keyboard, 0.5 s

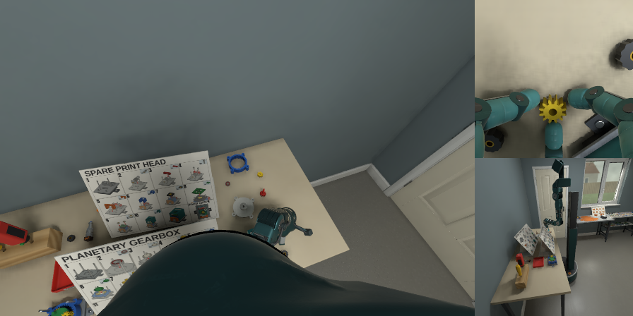R 155 841 234, 0 100 0, -83 0 -56, 33, tips 0 -25 152, 22 12 152, -21 12 152. Base. Camera 856, 0 82 57, 100 0 0

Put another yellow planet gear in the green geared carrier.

> x12 thumb 0 7 0 index -5 -3 0 middle 7 -3 0
